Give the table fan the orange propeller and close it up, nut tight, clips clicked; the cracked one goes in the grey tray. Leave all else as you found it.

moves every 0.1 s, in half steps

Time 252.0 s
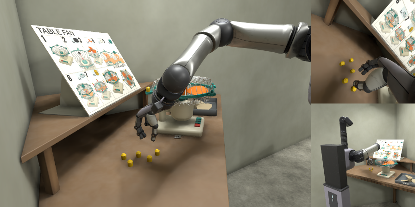C516 R490568384501600500419501559026t512520605i520558605m505558605r492533556e554492424

R502566490500484500500
R501546496500490500500
R502526498
hold
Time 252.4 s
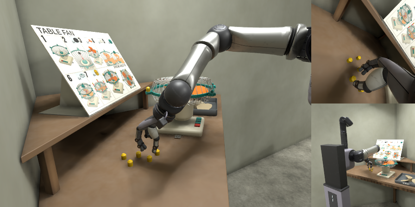C516 R491575383501600500416501554026t512520605i520558605m505558605r492533556e553497423

hold
hold
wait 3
R500516500
R502532500
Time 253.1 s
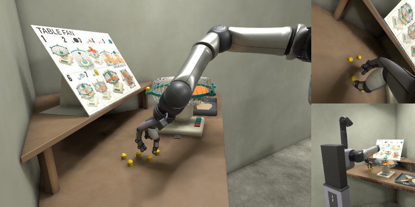C516 R491577383501600500416501554026t512520605i520558605m505558605r492533556e553497423

R502540498
R502534498
R502522500
hold
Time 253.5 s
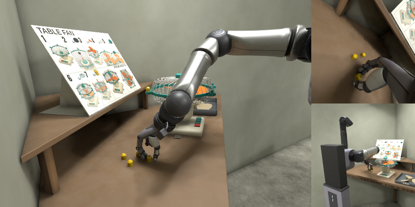C516 R491583383501600500416501554026t512520605i520558605m505558605r492533556e552501422

hold
hold
R500498498t500504500i500496500m500496500
Rt500508500i500492500m500492500
Rt500505499i500498500m500498500r500500499
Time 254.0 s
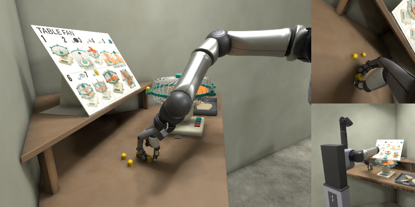C516 R491583383501600500416501554019t512524605i520555605m505555605r492533556e552501421

Rt500502500i500497500m500498500r500501500
Rt500504500i500495500m500495500
Rt500503500i500495500m500495500
Rt500504500i500496500m500496500
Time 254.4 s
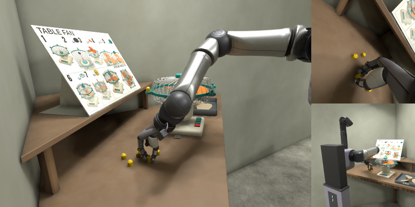C516 R491583383501600500416501554011t513527605i520550606m505551606r492534555e552501421

Rt501506498i499498499m500498499r500500499
Rt501512496i499495498m500496497r500500497
Rt502517494i498493497m499493496
Rt501515494
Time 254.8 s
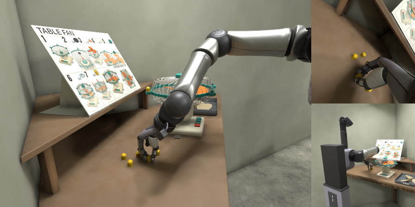C516 R491583383501600500416501554008t513529604i520550605m505550605r492534553e552501421

Rt501515495i499491497m500492497r500500498
Ri499491497r500500498
Rr500500498
hold
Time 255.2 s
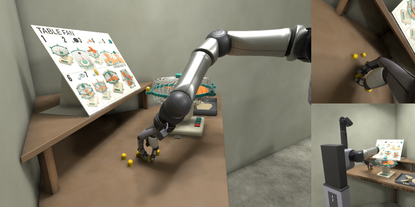C516 R491583383501600500416501554007t513530604i520549605m506550605r492534551e552501421

Rt501515494i498492497r500500498
hold
hold
R502468500500494500500r500501498e506486513
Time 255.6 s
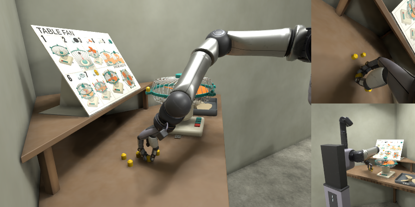C516 R491583383501600500416501554007t513530604i520549605m506550605r492534549e552501421

R502434500500486500500e514466526
R501396508500476502500
R505378517500468500500
R505370532500464500500
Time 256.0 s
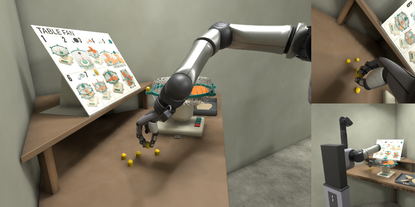C516 R491569384501600500410501544007t513530604i520549605m506550605r492535547e556493427

R507370543500460500500e561434568
R509374557500460500500e572446574
R509380570500460500500e578458575
R510388581500460500500e580472573
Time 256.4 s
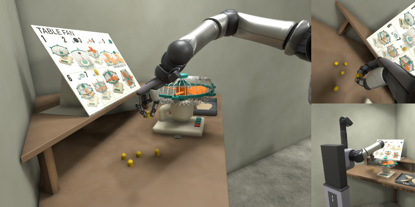C516 R492548393501600500402501522007t513530604i520549605m506550605r492535547e567482439

R512396589500460500500
R513404599500460500500
R512412605500460500500
R513422613500458500500
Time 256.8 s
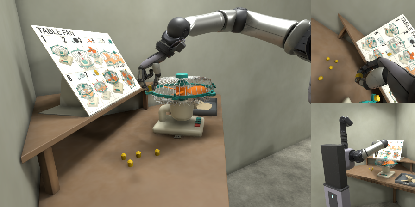C516 R494531410500600500400500499007t513530604i520549605m506550605r492535547e581480450

R514430617500458500500e557522542
R515440623502458500500e546530535
R515448625502460500500
R516460629502460500500
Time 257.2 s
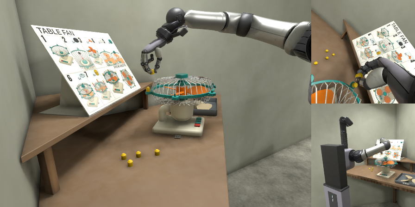C516 R496520431501600500403500475007t513530604i520549605m506550605r492535547e589484457

R516470631500460500500
R516484633500458500500
R516500633502458500500
R515526625502458500500
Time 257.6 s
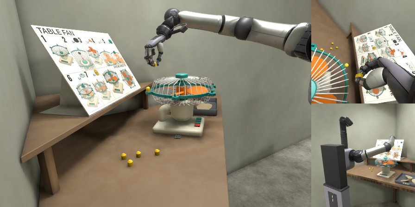C516 R498517453501600499412500453007t513530604i520549605m506550605r492535547e589487458

R515552611502460500500
R510568579502466500500
R507572547502472502500
R503562520502482502500
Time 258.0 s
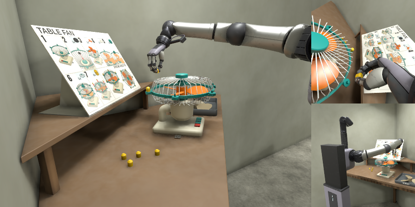C516 R500527469501600500423501436007t513530604i520549605m506550605r492535547e582493455

R503546506
R502526500t500514495m499491496r499501499
hold
hold
